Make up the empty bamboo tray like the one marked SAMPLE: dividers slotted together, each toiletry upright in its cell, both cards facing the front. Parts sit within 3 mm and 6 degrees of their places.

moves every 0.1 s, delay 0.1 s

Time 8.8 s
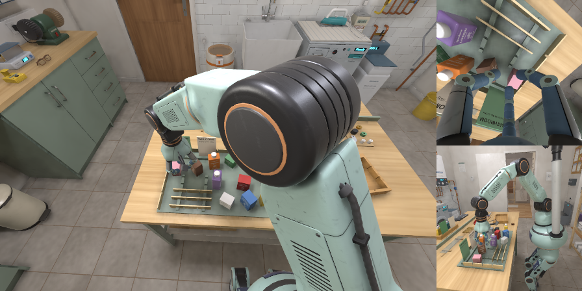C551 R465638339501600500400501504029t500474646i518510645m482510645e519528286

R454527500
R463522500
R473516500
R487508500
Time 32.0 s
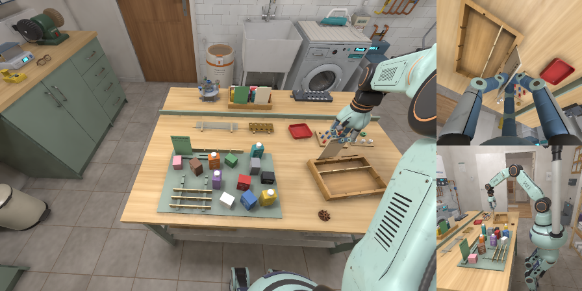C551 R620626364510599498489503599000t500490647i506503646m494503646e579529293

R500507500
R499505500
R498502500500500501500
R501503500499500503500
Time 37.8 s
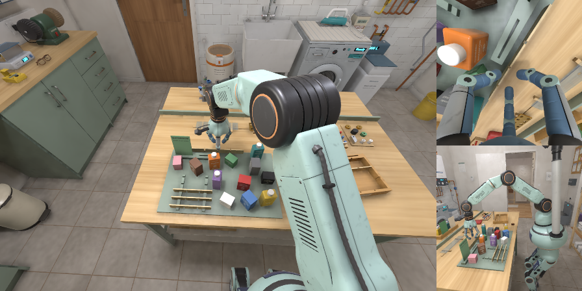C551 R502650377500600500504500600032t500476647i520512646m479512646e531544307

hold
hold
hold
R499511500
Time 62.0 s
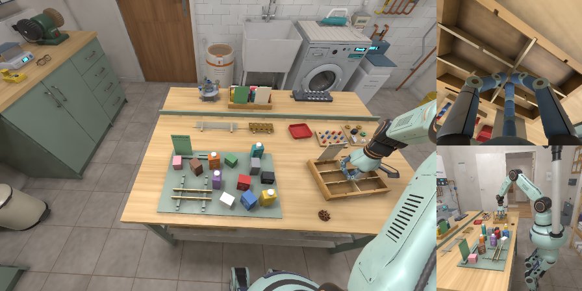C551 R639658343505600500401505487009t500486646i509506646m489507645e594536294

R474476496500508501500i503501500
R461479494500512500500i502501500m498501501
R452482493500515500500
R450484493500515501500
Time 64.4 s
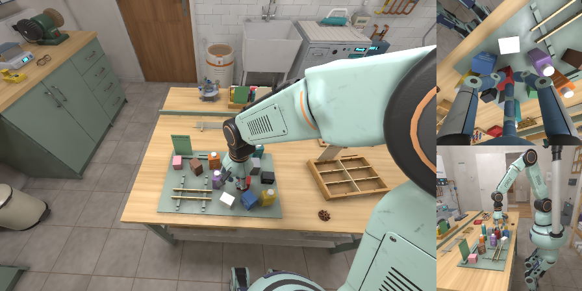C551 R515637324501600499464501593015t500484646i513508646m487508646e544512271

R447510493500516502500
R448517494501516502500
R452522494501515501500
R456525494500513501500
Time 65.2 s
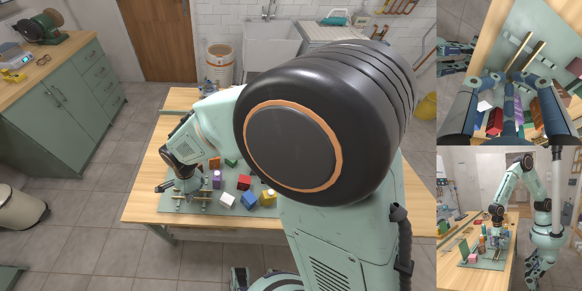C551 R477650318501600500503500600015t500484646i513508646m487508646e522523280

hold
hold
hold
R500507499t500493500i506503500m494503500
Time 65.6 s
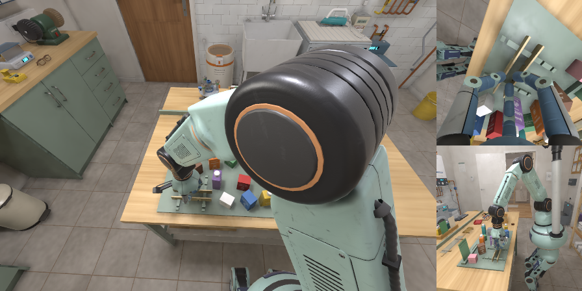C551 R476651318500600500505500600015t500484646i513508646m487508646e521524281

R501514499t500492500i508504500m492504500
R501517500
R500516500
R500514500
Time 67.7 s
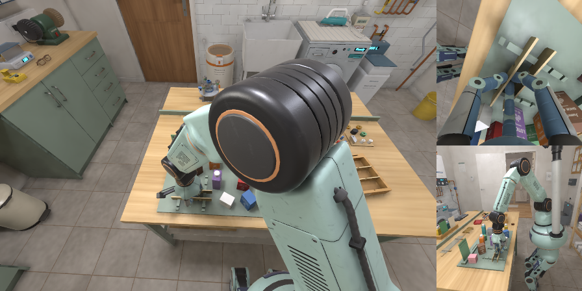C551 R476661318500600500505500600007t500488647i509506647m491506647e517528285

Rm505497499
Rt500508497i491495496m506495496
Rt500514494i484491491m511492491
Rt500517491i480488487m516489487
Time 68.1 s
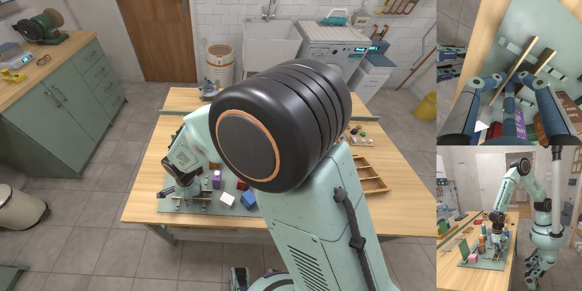C551 R476661318500600500505500600004t500488647i509505646m495504647e517528285

hold
hold
R500493500
R501485500
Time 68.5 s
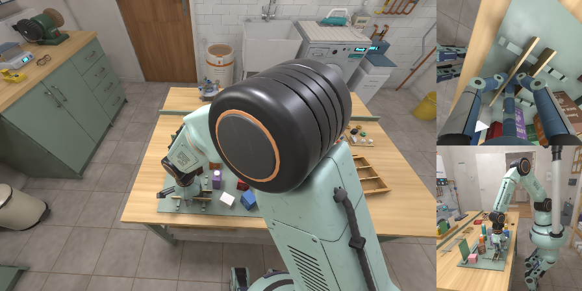C551 R476661318500600500505500600000t500490646i506504645m495504646e517528285

R503475500500499500500
R508467501500497500500
R521465503500493500500
R535468504500489500500
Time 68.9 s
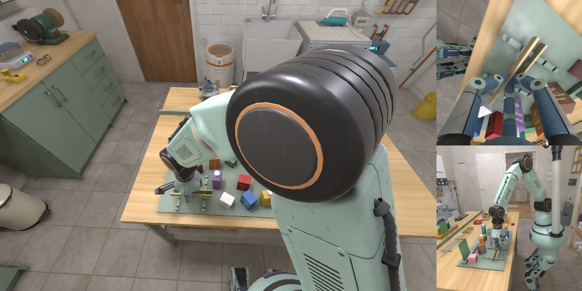C551 R478650318500600500502500600000t500490646i506504645m495504646e522523280

R545474506500485500500
R549480506500484499500
R551484507500483499500
R551487507500483499500
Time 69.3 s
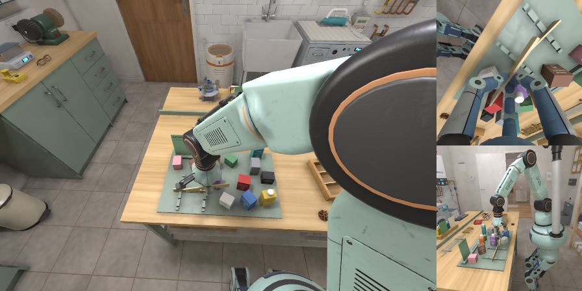C551 R496639321499600500482499598000t500490646i506504645m495504646e536514273

R551489507499482499500
R553491507499482499500
R553492507500482499500
R552492506500482499500
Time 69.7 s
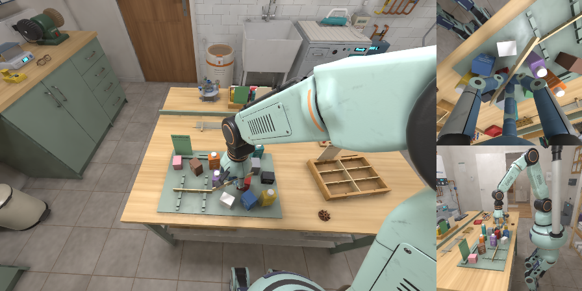C551 R519634324499600500456500590000t500490646i506504645m495504646e547510267

R553492507500483498500
R553492507500483498500
R553493507500482499500
R554494507500482499500
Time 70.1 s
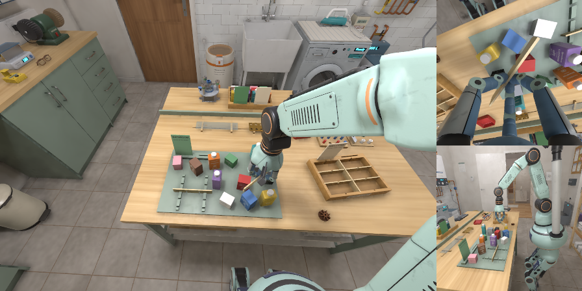C551 R541630327499600500434500576000t500490646i506504645m495504646e553509263

R554498508500482499500
R554503508500482499500
R554509508500482499500
R553514507500482499500
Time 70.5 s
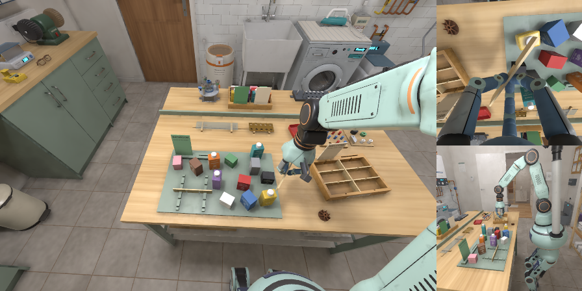C551 R564629330499600500417499555000t500490646i506504645m495504646e558509265

R552516507500482499500
R552516507500483498500
R552515508500483498500
R552516508500483499500
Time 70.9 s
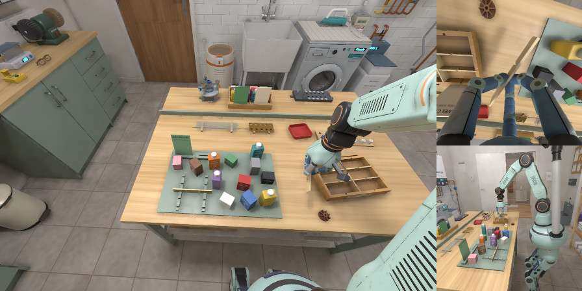C551 R587635333499600500405499531000t500490646i506504645m495504646e566513273

R551516507500483499500
R551516507500483499500
R550517507500483499500
R547520507500484499500
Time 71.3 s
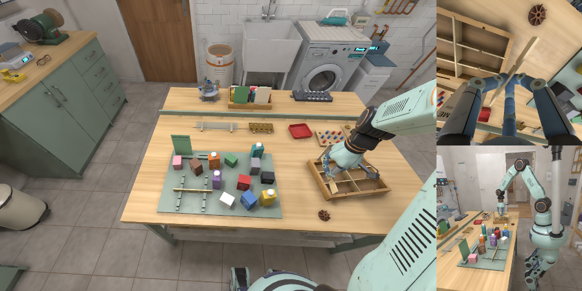C551 R609641336499600500400499506000t500490646i506504645m495504646e576519282

R535521505500488499500
R521519503501493499500
R509512502
hold
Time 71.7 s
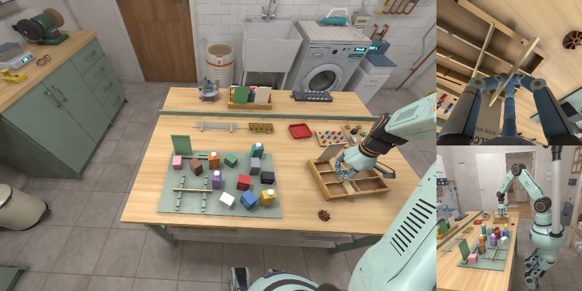C551 R624650338500600500401500488000t500490646i506504645m495504646e586527288

R500500500500500500500
R499500500
hold
hold
hold
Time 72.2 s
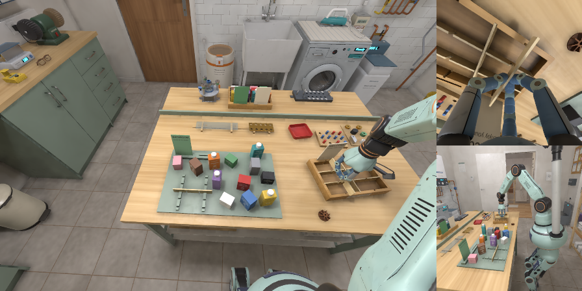C551 R625651338500600500401500487000t500490646i506504645m495504646e587528288

R499502503500500498500
R499504507500499497500
R498504508500499497500
R498505507
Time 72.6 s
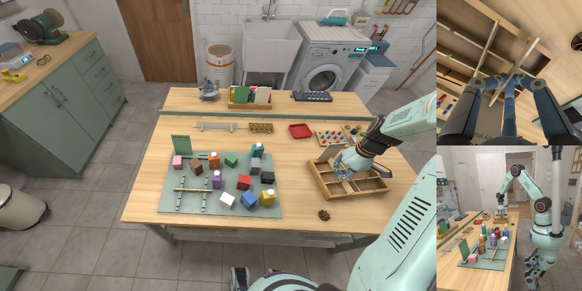C551 R625652340503600500401503486000t500490646i506504645m495504646e586528289

R499506505500500498500
R500508503
R499512501
R500515500
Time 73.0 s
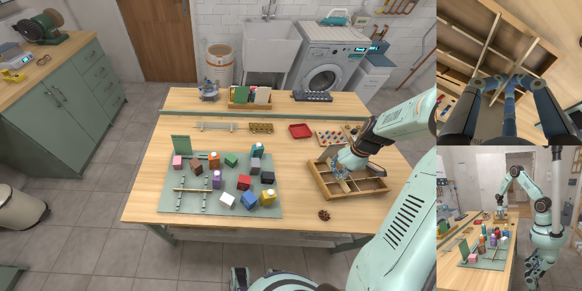C551 R624655342505600500401505486000t500490646i506504645m495504646e586530292

R500515500
R500513500
R500509500
hold
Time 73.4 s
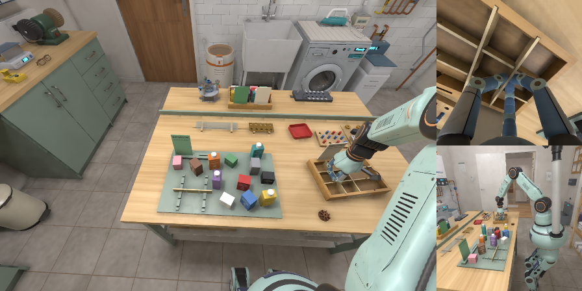C551 R624661342505600500401505486000t500490646i506504645m495504646e588533294

hold
Rt500508496i491495494m509494494
R500500500t500501500i499500500m501500500
R500499500t500498500i502501500m498501500
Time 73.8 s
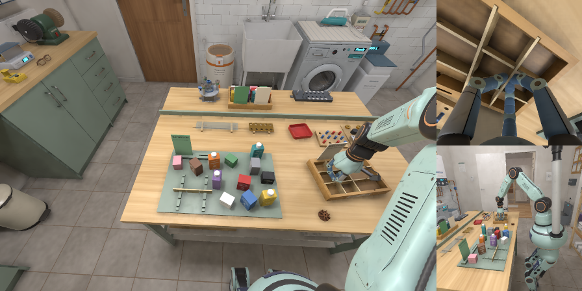C551 R624661342505600500401505486001t500489646i506505645m495504646e588533295

Rt500496500i503502500m496502500
R499499500t500496499i503501499
hold
Rt500500499m497501500
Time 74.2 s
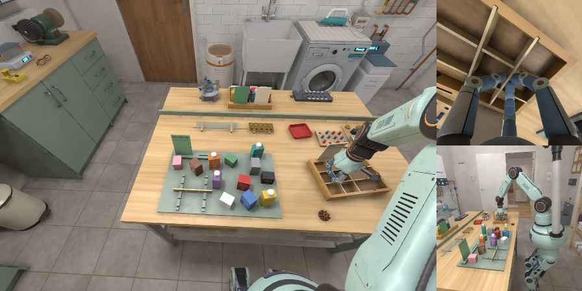C551 R624660342505600500401505486008t500485646i509506645m493506646e588533294

Rt500501500
R500499500i501501501
R500493500m497501501
R499485500m497501501
R495479500500498500500i502500500m497501500
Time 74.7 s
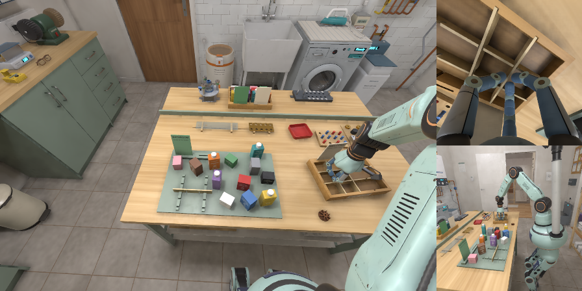C551 R624658342505600500401505486010t500485646i510507646m490507646e587532294

R488476499499496500500i502500501m497501501
R474477497499493500500
R461480495500490501500i502501501
R453482495500487501500t500499500
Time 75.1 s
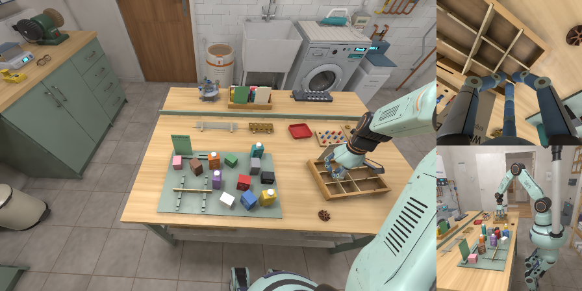C551 R616649341505600500403505478013t500485646i512507647m487508647e582526289

R451484494500486501500
R449486494500486501500
R449487495499487501500
R448488495499486501500
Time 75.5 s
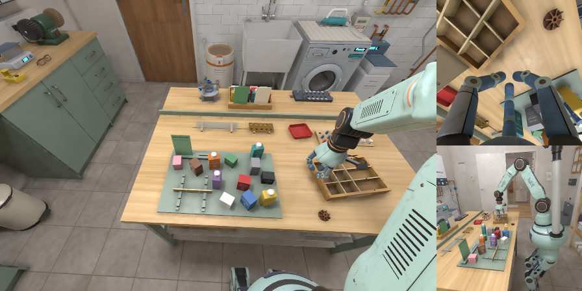C551 R594642338504600501409504459015t500484646i513508647m487508647e570518281

R448489494500486501500
R449491494500487501500
R449493495499486501500
R448494495499486502500
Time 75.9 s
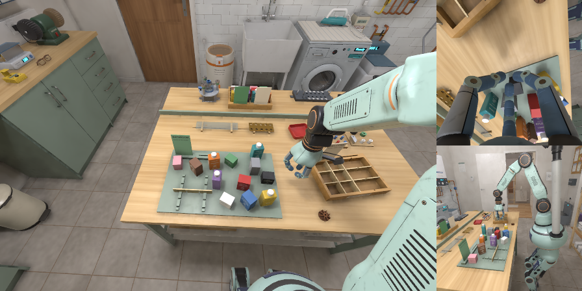C551 R572637336504600502420504441015t500484646i513508647m487508647e561513274

R448495495499486502500
R447496495500486501500
R447497495500486501500
R448497494500486501500
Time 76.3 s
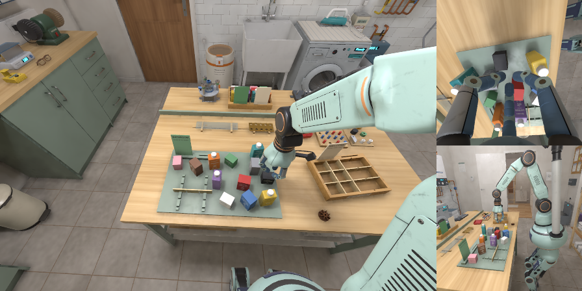C551 R549635333503600502434503425015t500484646i513508647m487508647e555511271

R447496494499486502500
R447496495499486502500
R446496495499486501500
R447497495500486501500
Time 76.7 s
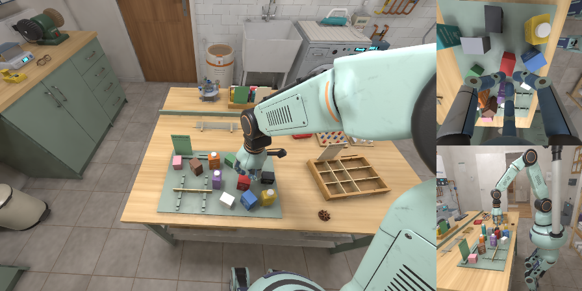C551 R526633330502600501452502413015t500484646i513508647m487508647e549511270

R448497495500486501500
R448499495499486501500
R447503495499486502500
R451514495499487502500
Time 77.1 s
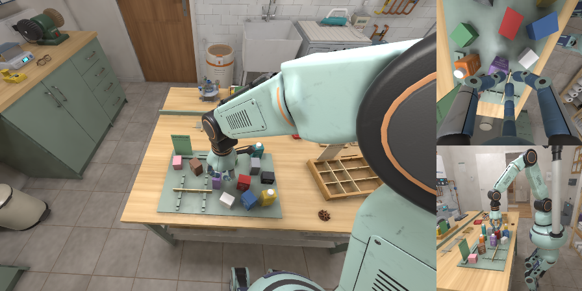C551 R503632327501600501471501404015t500484646i513508647m487508647e541513272

R455525496499488501500
R458532496500489501500
R463533497500490501500
R472529497500492501500
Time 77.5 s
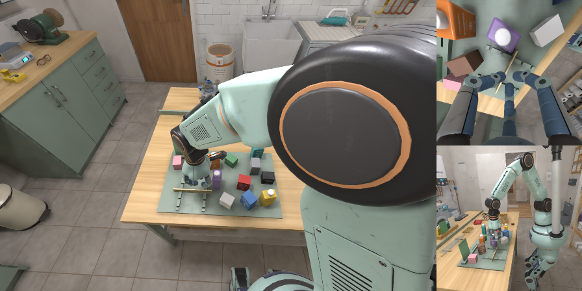C551 R484643325501600500489500401015t500484646i513508647m487508647e529519278

R481522498500495501500
R491513499500497501500
hold
R500500500
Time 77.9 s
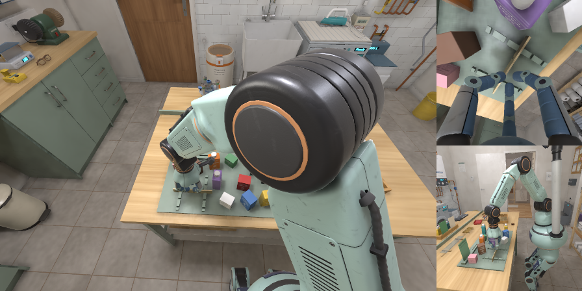C551 R477651324500600500496500400015t500484646i513508647m487508647e521526283

hold
hold
hold
R500511501t500492501i507504500m492504500
R500522501500501500500
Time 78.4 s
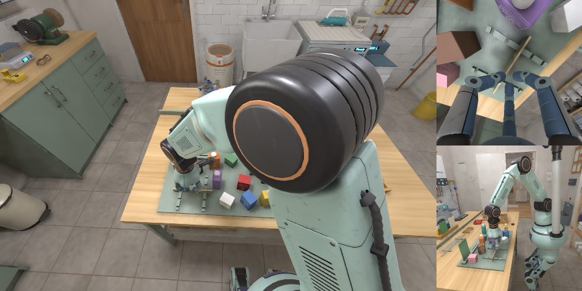C551 R477652324500600500496500400016t500484646i514508647m487508647e521526283

R499523501t500494500
R500517500
R500509500
hold
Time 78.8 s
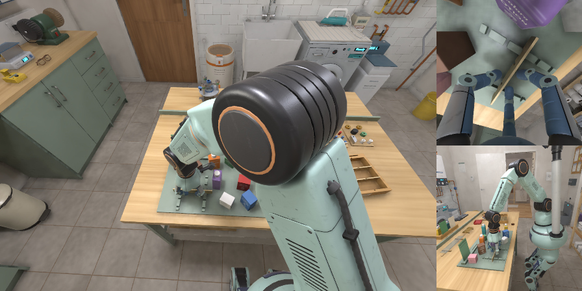C551 R477660324500600500495500400031t500476647i520512647m479512647e518530287

R500500500
hold
Rt500505500i495497500m505498500
hold
Rt500505500i495497500m505497500
Rt500505500i495497500m505497500
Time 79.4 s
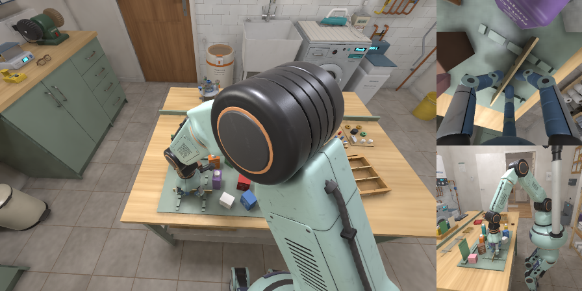C551 R477661325500600500495500400023t500481647i517510647m483510647e517530287

Rt500505500i495497500m505497500
Rt500505500i495497500m505497500
Rt500505500i495497500m505497500
Rt500505500i495497499m505497499
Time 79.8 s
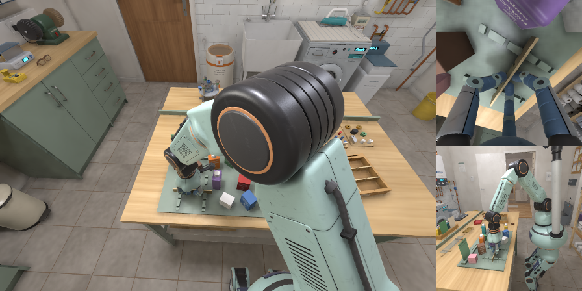C551 R477661325500600500495500400010t500487647i511506647m489507647e517530287

Rt500503500i494497499m505497499
Rt500500499i499499499m505497499
Rt500499499
Rt500505498i496497498m503497498
